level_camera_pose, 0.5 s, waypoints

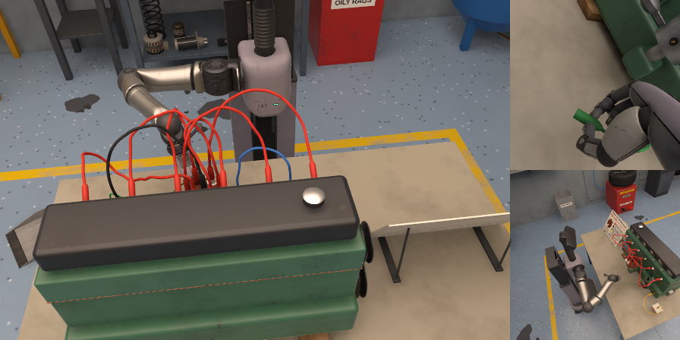R -221 1025 933, 1 100 10, 45 8 -89, 2, tips 15 28 90, 15 47 92, 5 38 52, -8 36 48. Base. Camera 1102, -3 72 69, 100 4 0
R445756483501600510545508411002t500500500i500500500m500500500r500500500 B500500500

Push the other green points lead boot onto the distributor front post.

R448751478496600496503496400000t501508497i502494497r500500499
